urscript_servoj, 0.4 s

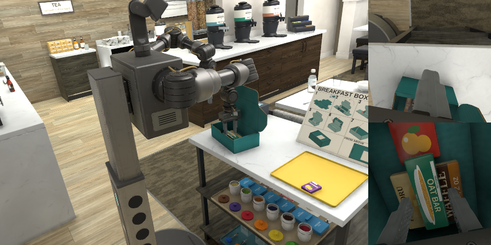R joints 87 -15 -116 68 -65 6 89, 495 70 45, 0 0 -100, -100 7 0, 49. L joints 107 35 -117 112 -69 7 72, 491 257 171, 0 0 -100, 100 -6 0, 0. Torso joints 790. Base. Camera -284 -1033 719, 38 83 -41, 88 -46 -10
servoj([1.5160, -0.2566, -2.0200, 1.1926, -1.1416, 0.1081, 1.5568]) # right
rq_move(142) # right
servoj([1.8594, 0.6058, -2.0373, 1.9470, -1.2091, 0.1158, 1.2498]) # left
rq_move(255) # left
set_torso([0.790])
set_base([0.000, 0.000, 0.0000])

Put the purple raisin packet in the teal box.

servoj([1.6666, -0.1396, -1.9340, 1.4256, -1.2145, 0.1483, 1.5803]) # right
rq_move(126) # right
servoj([1.8623, 0.6033, -2.0361, 1.9458, -1.2114, 0.1197, 1.2512]) # left
rq_move(250) # left
set_torso([0.789])
set_base([0.000, 0.000, -0.0002])
